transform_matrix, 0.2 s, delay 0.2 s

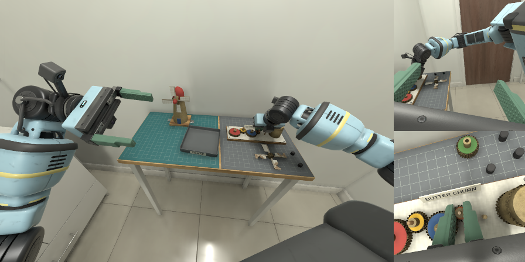R 596 -465 45, 49 -21 -84, -40 -92 0, 13. L 472 27 297, -40 -91 -7, -86 40 -31, 110. Head -17 41. Camera 212 -25 462, 72 -22 -66, -29 -96 0
right matrix: 0.775 -0.396 0.493 0.596 -0.335 -0.918 -0.211 -0.465 0.537 -0.002 -0.844 0.045; gripper: 0.013
left matrix: -0.316 -0.860 -0.400 0.472 0.066 0.401 -0.914 0.027 0.947 -0.315 -0.070 0.297; gripper: 0.110
head: -0.299 0.721

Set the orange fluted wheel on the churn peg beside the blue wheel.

right matrix: 0.775 -0.396 0.493 0.596 -0.335 -0.918 -0.211 -0.465 0.536 -0.002 -0.844 0.045; gripper: 0.028
left matrix: -0.315 -0.860 -0.400 0.473 0.066 0.401 -0.914 0.027 0.947 -0.315 -0.070 0.297
head: -0.301 0.721
